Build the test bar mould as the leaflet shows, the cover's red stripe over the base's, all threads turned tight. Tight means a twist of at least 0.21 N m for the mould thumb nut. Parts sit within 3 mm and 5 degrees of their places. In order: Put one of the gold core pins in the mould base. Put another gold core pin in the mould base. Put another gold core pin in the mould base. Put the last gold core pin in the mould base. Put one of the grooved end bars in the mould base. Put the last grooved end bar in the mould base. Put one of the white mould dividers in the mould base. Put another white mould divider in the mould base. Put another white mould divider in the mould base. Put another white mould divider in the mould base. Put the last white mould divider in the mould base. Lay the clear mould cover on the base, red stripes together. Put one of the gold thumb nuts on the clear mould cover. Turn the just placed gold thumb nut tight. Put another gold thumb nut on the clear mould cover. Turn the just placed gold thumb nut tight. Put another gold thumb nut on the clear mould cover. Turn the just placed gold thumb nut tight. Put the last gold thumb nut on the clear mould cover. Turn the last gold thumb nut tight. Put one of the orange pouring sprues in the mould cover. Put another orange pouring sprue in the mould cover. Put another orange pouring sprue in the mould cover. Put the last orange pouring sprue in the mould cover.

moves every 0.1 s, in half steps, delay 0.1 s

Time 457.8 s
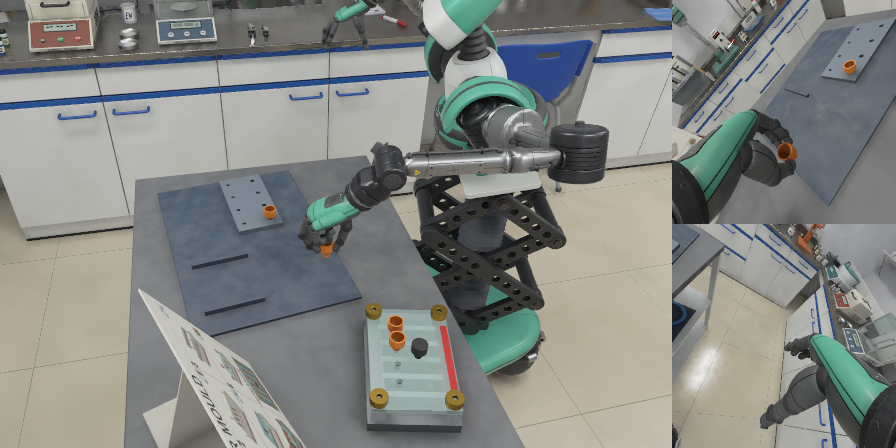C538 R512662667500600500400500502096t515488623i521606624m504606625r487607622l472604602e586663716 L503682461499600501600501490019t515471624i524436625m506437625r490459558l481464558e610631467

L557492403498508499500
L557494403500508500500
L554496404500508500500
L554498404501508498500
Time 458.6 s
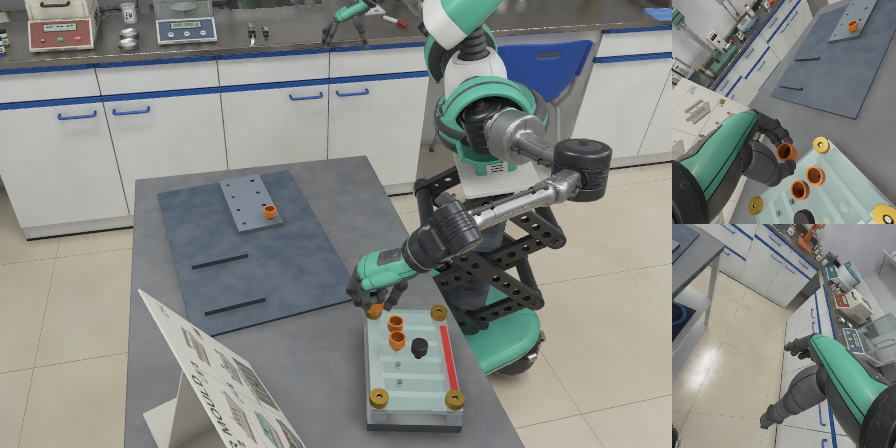C538 R512662667500600500400500502096t515488623i521606624m504606625r487607622l472604602e586663716 L526680419500600501597501477019t515471624i524436625m506437625r490459558l481464558e610640464

L537524433
L522538459498504499500
L510542482
L505536493
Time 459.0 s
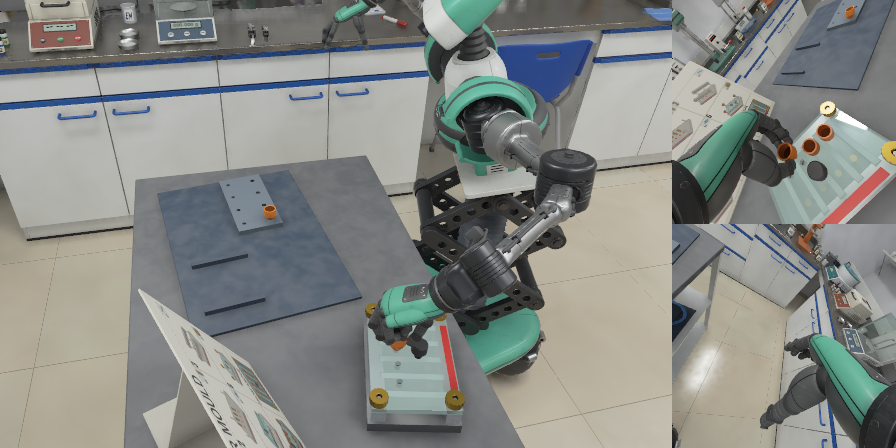C538 R512662667500600500400500502096t515488623i521606624m504606625r487607622l472604602e586663716 L533686407500600501596501473019t515471624i524436625m506437625r490459558l481464558e605643462

L500520500
L500508500
L500500500
hold
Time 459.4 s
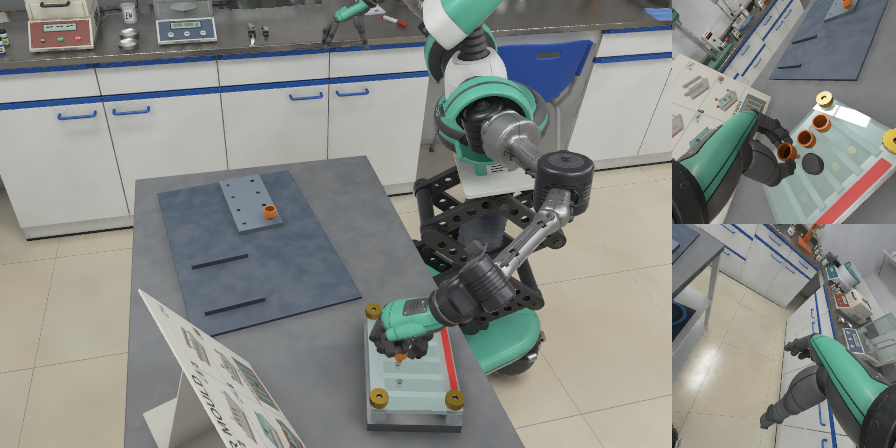C538 R512662667500600500400500502096t515488623i521606624m504606625r487607622l472604602e586663716 L533690406500600501596500473019t515471624i524436625m506437625r490459558l481464558e605644462

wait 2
L500502500502500501500
L500506500503500503500
hold
L500504500
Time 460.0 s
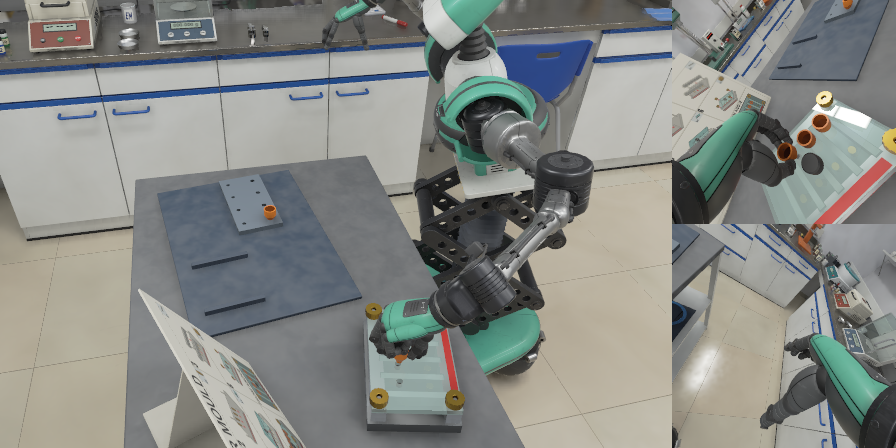C538 R512662667500600500400500502096t515488623i521606624m504606625r487607622l472604602e586663716 L533690406499600502596501473019t515471624i524436625m506437625r490459558l481464558e605644462

hold
hold
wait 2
L500500500502500501500
hold
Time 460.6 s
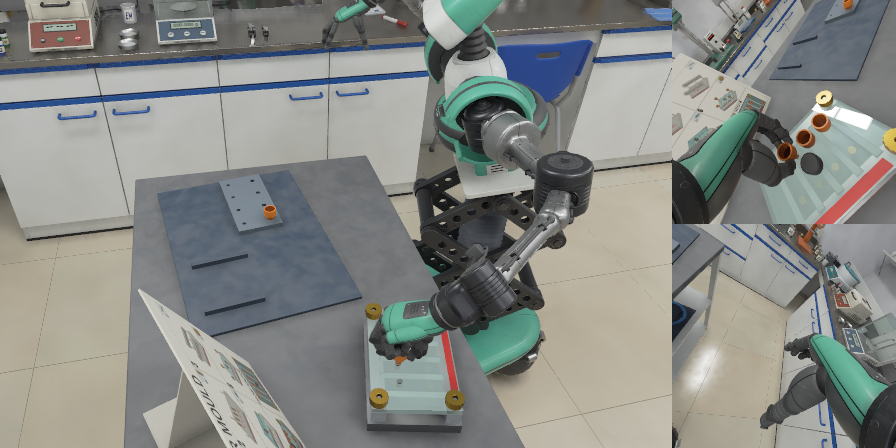C538 R512662667500600500400500502096t515488623i521606624m504606625r487607622l472604602e586663716 L533691406498600502596502473019t515471624i524436625m506437625r490459558l481464558e605644462

L500502500
L500502500
L500506500
L500510500
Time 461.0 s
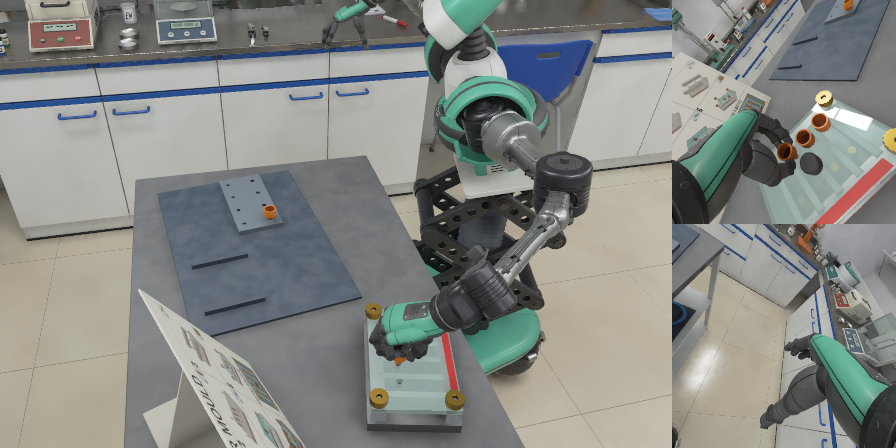C538 R512662667500600500400500502096t515488623i521606624m504606625r487607622l472604602e586663716 L533692406498600503596502473019t515471624i524436625m506437625r490459558l481464558e604644462

L500512500
L500510500
L502506501
hold
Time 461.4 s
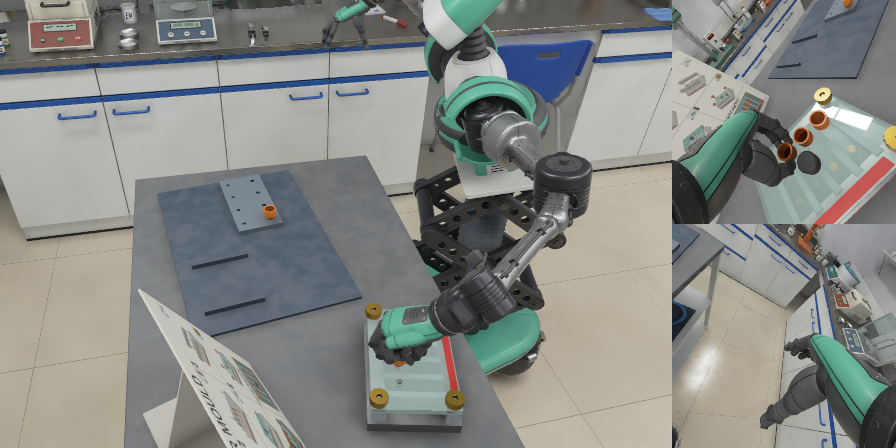C538 R512662667500600500400500502096t515488623i521606624m504606625r487607622l472604602e586663716 L533694406498600503596502473019t515471624i524436625m506437625r490459558l481464558e605645462

hold
hold
L500500500t501494498i499504499m500503499l500500501
Lt501500500i500501500m500501500l500499500
Lt500501500i500499500m500499500l501500500
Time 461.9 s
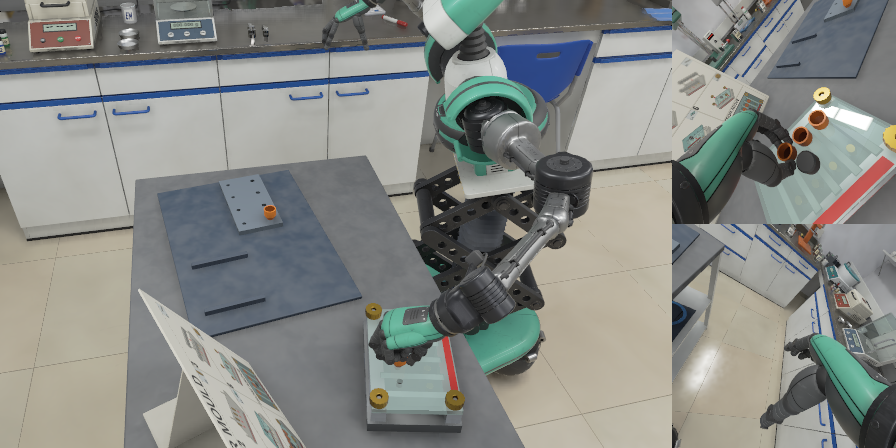C538 R512662667500600500400500502096t515488623i521606624m504606625r487607622l472604602e586663716 L533694406498600503596503473021t515472624i524436626m506437625r490459558l480464558e605645462

Lt500501500i500498500m500498500l501500500
Lt500501500i500498500m500497500
Lt500502500i500497500m500497500
Lt500505500i500494500m500494500r500500502l500499500
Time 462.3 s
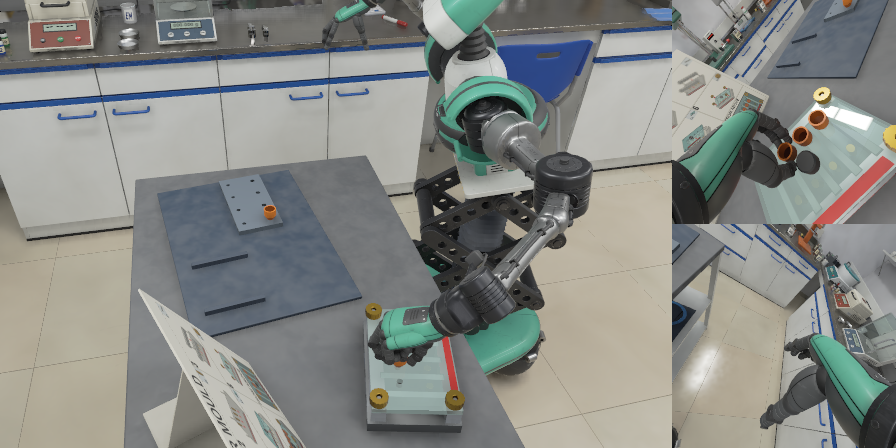C538 R512662667500600500400500502096t515488623i521606624m504606625r487607622l472604602e586663716 L533694406498600503596502473025t515474624i524433626m506434625r490459558l480464558e605645462

Lt500504500
Lm500496500r499499504l500499500
Lr499500504l500499500
Lr500500503
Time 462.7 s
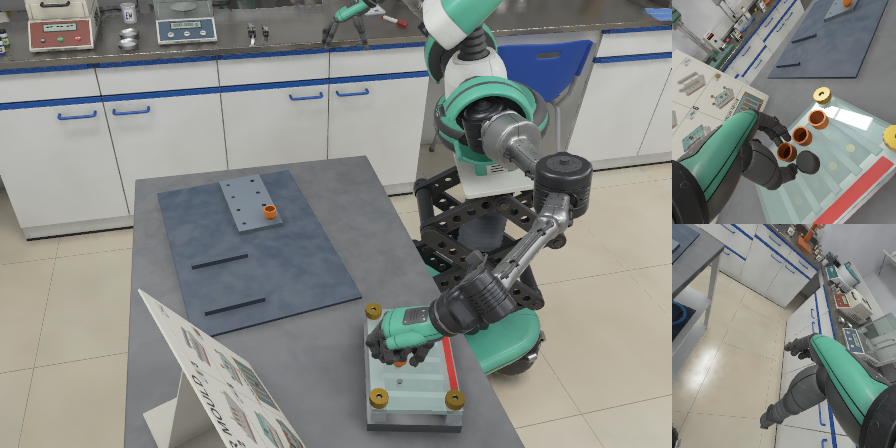C538 R512662667500600500400500502096t515488623i521606624m504606625r487607622l472604602e586663716 L533694406498600503596502473034t514478624i524428626m506429625r490459562l480463558e605645462

Lr500500502l500499500
Lr500500502l500499500
hold
Ll500499501
L500496500t501502501i499499500m500498501r500501501
L500486500
L500474500t500501500m500499500
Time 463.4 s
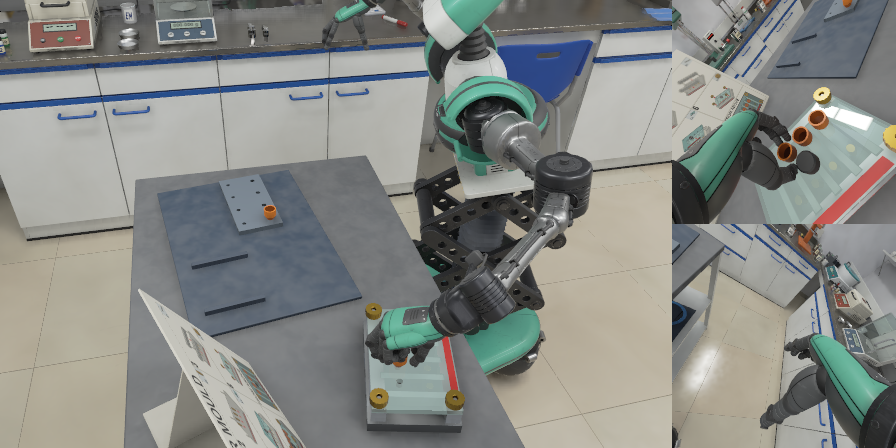C538 R512662667500600500400500502096t515488623i521606624m504606625r487607622l472604602e586663716 L533693406498600503596503473037t515479624i524428626m506427626r490459566l479461559e605645462

L499460502
L496450509
L481456535500498500500
L462470564
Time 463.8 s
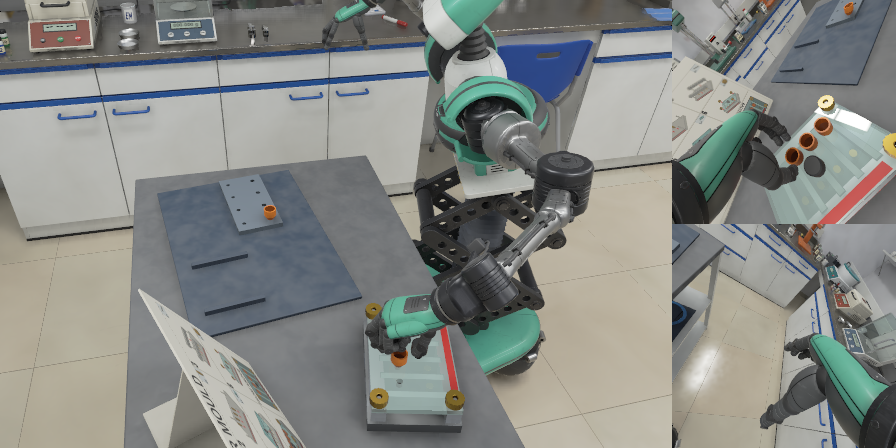C538 R512662667500600500400500502096t515488623i521606624m504606625r487607622l472604602e586663716 L532685408498600502596502474037t515479624i523427626m506427625r490460566l479461559e606643463

L449482585500498500500e533474514
L445490592500498500500
L444494596500496500500
L444498596
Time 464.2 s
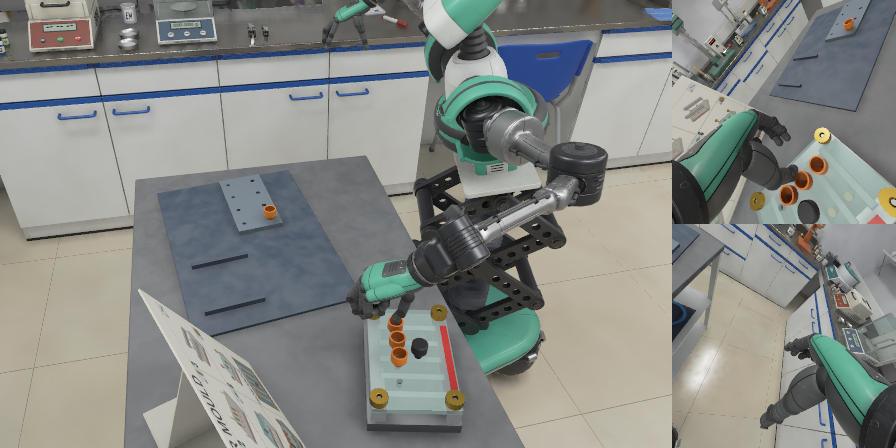C538 R512662667500600500400500502096t515488623i521606624m504606625r487607622l472604602e586662716 L524682422499600502597502475037t515479624i523427626m506427625r490460566l479461559e611639465

L444500596500498500500
L442502595500498500500
L442502595
L444502596500498500500
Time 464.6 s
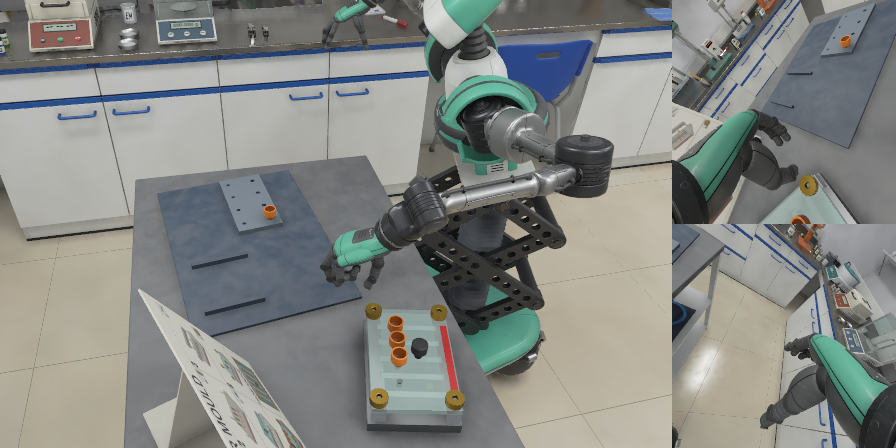C538 R512662667500600500400500502096t515488623i521606624m504606625r487607622l472604602e586662716 L513682442499600501597501477037t515479624i523427626m506427625r490460566l479461559e612636466

L444504596500496500500
L444506596
L444506596
L444508596500498500500
